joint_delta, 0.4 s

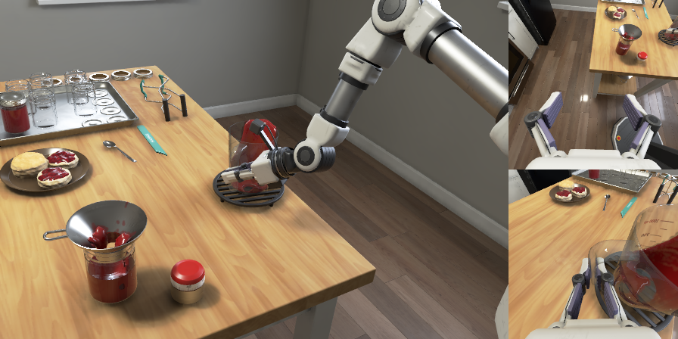R joints 122 44 109 -14 47 -27, 618 -498 1013, 84 -18 -51, -18 -98 5, 8. L joints 165 35 124 44 -12 78, 545 267 1256, 58 -51 -64, -66 -75 0, 96. Torso joints 785. Camera 365 409 1596, 18 -84 -51, -96 -26 8

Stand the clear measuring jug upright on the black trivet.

R490492497506510501492 L499499500502499498500
